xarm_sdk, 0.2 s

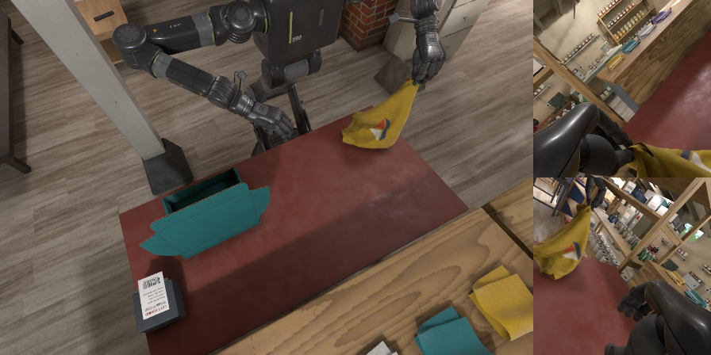R 331 -245 233, 20 24 -95, 61 73 31, 47, tips 16 16 124, 21 78 125, 4 78 126, -13 78 122, -28 80 109. L 390 238 283, 24 -8 -97, -91 32 -26, 0, tips 16 -37 125, 22 -53 126, 2 -49 126, -13 -47 121, -27 -49 110. Base. Camera 826 -492 932, -45 17 -88, 44 90 -5
right.set_servo_cartesian([331.2, -245.2, 233.0, 162.1, 0.0, 140.3])
right.set_gripper_position(416)
right.move_thumb(15.5, 16.1, 124.1)
right.move_index(21.2, 78.0, 125.4)
right.move_middle(3.7, 78.2, 125.6)
right.move_ring(-12.5, 78.1, 121.7)
right.move_little(-27.6, 80.4, 109.0)
left.set_servo_cartesian([389.6, 237.7, 283.1, -165.0, 0.1, -109.6])
left.set_gripper_position(0)
left.move_thumb(15.9, -37.4, 125.4)
left.move_index(21.6, -52.6, 126.3)
left.move_middle(1.6, -49.5, 125.8)
left.move_ring(-12.6, -47.1, 121.1)
left.move_little(-27.1, -49.1, 109.5)
base.move(0.0, 0.0, 0.0)

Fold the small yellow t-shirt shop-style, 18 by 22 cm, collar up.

right.set_servo_cartesian([331.4, -245.4, 232.9, 162.1, 0.0, 140.3])
right.set_gripper_position(415)
right.move_thumb(15.4, 16.2, 124.1)
right.move_index(20.6, 78.2, 124.7)
right.move_ring(-13.0, 77.9, 121.4)
right.move_little(-27.0, 80.3, 109.3)
left.set_servo_cartesian([390.3, 237.3, 282.3, -165.0, 0.1, -109.6])
left.move_thumb(19.7, -76.7, 105.4)
left.move_index(18.7, -29.4, 115.3)
left.move_middle(4.9, -38.2, 119.6)
left.move_ring(-12.6, -47.9, 121.1)
left.move_little(-27.1, -49.8, 109.5)
